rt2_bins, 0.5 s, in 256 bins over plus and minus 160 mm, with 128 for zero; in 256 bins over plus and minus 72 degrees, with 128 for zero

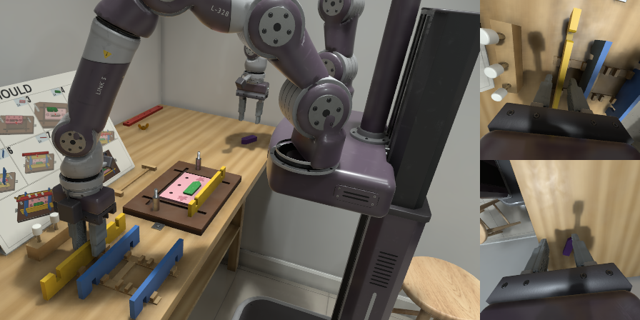R 301 -273 118, 0 0 -100, 100 1 0, 46. L 406 382 39, 1 0 -100, -100 0 -1, 32. Base. Camera 5 811 494, 25 -87 -43, -94 -32 9

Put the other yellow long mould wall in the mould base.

0 128 128 128 128 128 128 131 128 128 128 128 128 127 255 128 128 128
